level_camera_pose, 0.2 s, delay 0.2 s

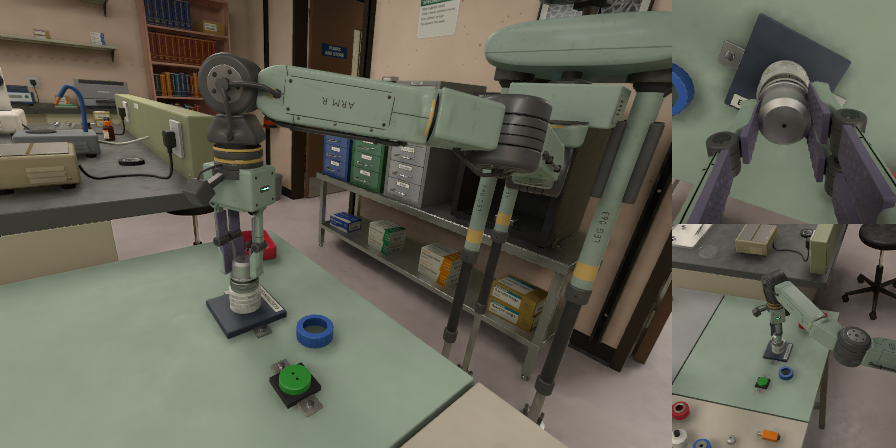R -125 242 444, 0 100 0, -89 0 45, 33. Camera 333, 2 36 93, 100 -6 0
R469561361500600500411500545033

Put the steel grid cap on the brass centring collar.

R469562361500600500407500536000
